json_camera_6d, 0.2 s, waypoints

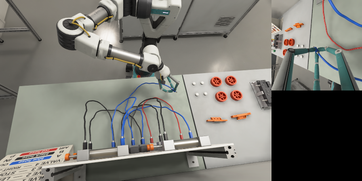R 226 -6 894, 53 57 63, -73 -8 68, 7, tips 0 -11 195, 8 5 198, -8 5 198. Base. Camera 904, 6 -37 -93
{"arm": {"position": [0.226, -0.006, 0.894], "rotation": [-0.439, 0.820, -0.368, -0.728, -0.084, 0.680], "gripper": 0.007, "thumb": [0.000, -0.011, 0.195], "index": [0.008, 0.005, 0.198], "middle": [-0.008, 0.005, 0.198]}, "base": [0.000, 0.000, 0.000]}

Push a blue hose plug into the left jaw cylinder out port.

{"arm": {"position": [0.238, -0.003, 0.827], "rotation": [-0.609, 0.715, -0.343, -0.615, -0.152, 0.774], "gripper": 0.057, "thumb": [0.000, 0.017, 0.184], "index": [-0.040, -0.019, 0.167], "middle": [0.041, -0.019, 0.166]}, "base": [0.000, 0.000, 0.000]}
